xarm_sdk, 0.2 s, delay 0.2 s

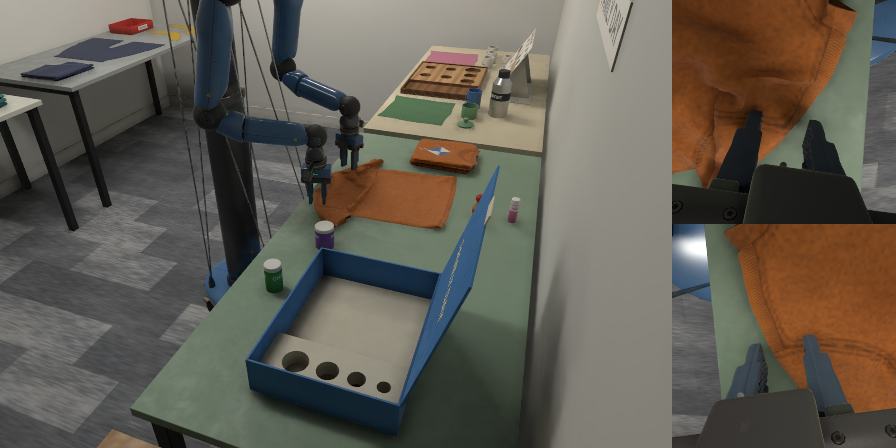R 283 -130 28, 1 0 -100, 96 27 1, 34. L 296 147 27, 0 0 -100, -95 32 0, 38. Base. Camera 855 -1454 881, -30 78 -55, 94 35 -1
right.set_servo_cartesian([283.2, -130.4, 28.1, 179.7, 0.1, 105.6])
right.set_gripper_position(303)
left.set_servo_cartesian([295.5, 146.9, 27.2, 179.8, -0.1, -108.8])
left.set_gripper_position(340)
base.move(0.0, 0.0, 0.0)

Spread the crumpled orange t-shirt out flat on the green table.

right.set_servo_cartesian([282.9, -128.9, 12.6, 179.8, 0.0, 105.5])
left.set_servo_cartesian([296.2, 144.8, 11.8, 179.9, -0.1, -108.6])
